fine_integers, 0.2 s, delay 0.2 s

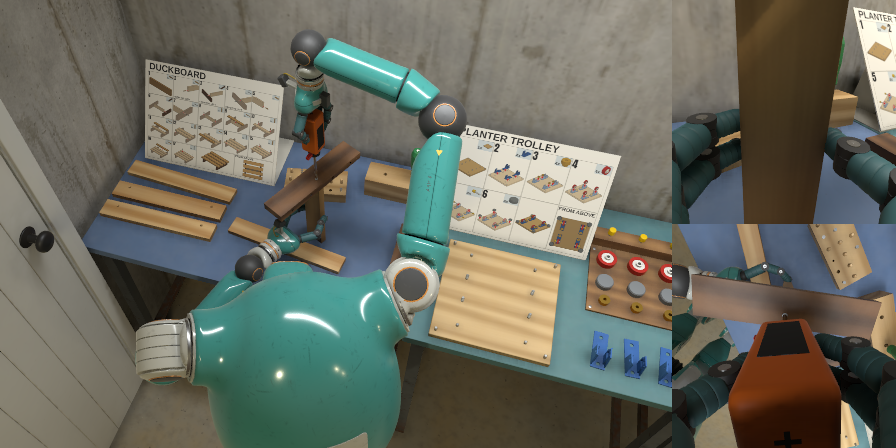R 449 -134 423, 0 1 -100, 69 -72 -1, 35, tips 0 -25 144, 12 27 146, -12 27 146. L 450 -126 116, 56 -83 0, -83 -56 0, 49, tips 0 33 145, 12 -33 146, -12 -33 146. Base. Camera -564 53 1483, 57 -14 -81, -24 -97 -1
44854,-13376,42254,-29045,-11673,-56,3494,0,-2497,14400,1151,2668,14607,-1152,2747,14581,44960,-12625,11594,16349,-8654,16315,4906,0,3292,14523,1151,-3324,14591,-1152,-3325,14596,0,0,0

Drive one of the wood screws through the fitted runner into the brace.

45003,-13522,40831,-29139,-11440,161,2018,0,1006,12735,1152,-416,13419,-1151,-398,13427,45080,-12535,11083,16512,-8588,16211,3441,0,-484,13034,1151,-112,13518,-1151,-83,13517,-18,6,-2
